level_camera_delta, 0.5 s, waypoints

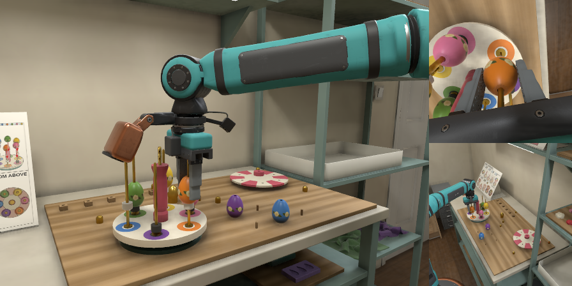R -51 196 620, 0 100 0, 53 0 -85, 41. Base. Camera 318, 0 16 99, 100 -1 0

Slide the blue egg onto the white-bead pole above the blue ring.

R506477502500500500517 B500500500
